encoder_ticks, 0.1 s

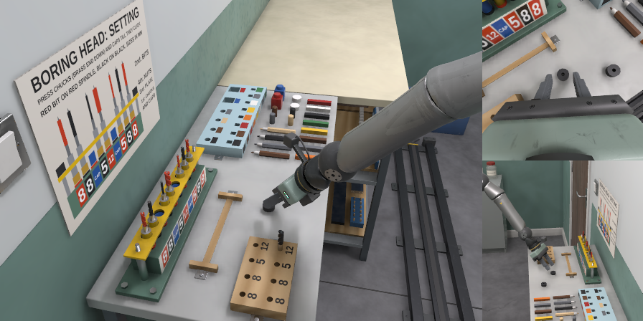R joints -33 39 -38 116 17 -2 21, 622 -54 872, 56 -32 -77, -50 -87 0, 41. Torso joints 482. Base. Camera 526 683 1515, 19 -79 -59, -97 -22 -2
1677,2494,1618,3365,2240,2025,2288,41,482,0,0,2048

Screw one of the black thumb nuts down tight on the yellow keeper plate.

1688,2503,1627,3356,2241,2023,2290,41,482,0,0,2048
